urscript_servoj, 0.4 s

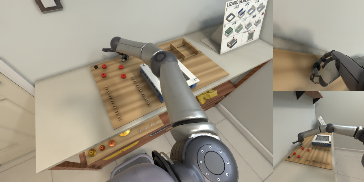R joints 96 23 60 47 -104 -62 79, 692 -239 893, 0 0 -100, 71 -71 0, 9, tips 14 24 90, 15 54 91, 5 36 58, -8 34 52. Torso joints 753. Base. Head -27 56. Camera 116 -34 1415, 50 -25 -83, -45 -89 0
servoj([1.6741, 0.4054, 1.0500, 0.8216, -1.8228, -1.0836, 1.3756])
rq_move(226)
set_thumb([0.014, 0.024, 0.090])
set_index([0.015, 0.054, 0.091])
set_middle([0.005, 0.036, 0.058])
set_ring([-0.008, 0.034, 0.052])
set_torso([0.753])
set_base([0.000, 0.000, 0.0000])
set_head([-0.4636, 0.9697])

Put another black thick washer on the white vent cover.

servoj([1.8144, 0.4785, 1.1051, 0.9311, -1.8148, -1.2137, 1.3221])
rq_move(255)
set_thumb([0.014, 0.025, 0.089])
set_index([0.015, 0.051, 0.090])
set_middle([0.005, 0.037, 0.055])
set_ring([-0.008, 0.035, 0.049])
set_torso([0.755])
